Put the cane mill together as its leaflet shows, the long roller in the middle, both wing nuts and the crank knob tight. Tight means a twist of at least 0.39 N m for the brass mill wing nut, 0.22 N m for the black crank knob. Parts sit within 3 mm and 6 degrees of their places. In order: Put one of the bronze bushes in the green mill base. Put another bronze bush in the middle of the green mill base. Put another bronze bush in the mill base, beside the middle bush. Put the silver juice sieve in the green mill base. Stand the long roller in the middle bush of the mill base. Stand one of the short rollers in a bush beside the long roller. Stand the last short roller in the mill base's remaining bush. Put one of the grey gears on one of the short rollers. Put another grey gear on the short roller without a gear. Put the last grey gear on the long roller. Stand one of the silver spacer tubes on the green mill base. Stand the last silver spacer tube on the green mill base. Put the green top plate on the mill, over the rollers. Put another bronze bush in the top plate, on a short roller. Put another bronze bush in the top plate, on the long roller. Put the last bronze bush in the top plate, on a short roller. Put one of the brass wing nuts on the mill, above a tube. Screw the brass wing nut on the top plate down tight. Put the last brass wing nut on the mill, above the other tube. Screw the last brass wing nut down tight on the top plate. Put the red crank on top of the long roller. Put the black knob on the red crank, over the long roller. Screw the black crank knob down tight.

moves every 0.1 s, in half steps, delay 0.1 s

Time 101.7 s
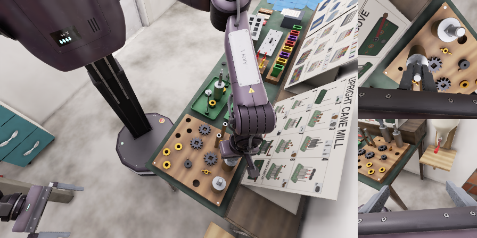C559 R409640258582557495494500400110e308551305 L535655300500600500400500491016e527556368

L524434538e526464532
L544466564e530474550
L556486582
L556492588
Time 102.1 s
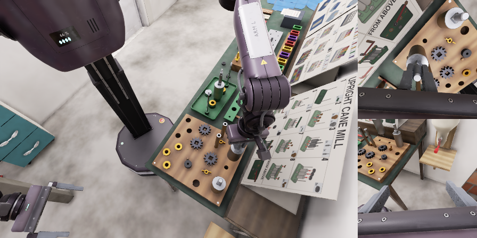C559 R409640258582557495494500400110e308551305 L544648312500600500400500491016e534550381

L542490592500496500500
L524488598500492500500
L510486600500490500500
L504486602500490500500
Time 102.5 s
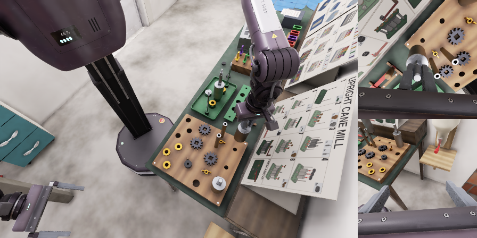C559 R410640258582557495494500400110e308551305 L551648333501600500401501486016e539549401

L504486602500490500500
L504488602500490502500e498488586
L504490600502488502500
L502488600502488500500
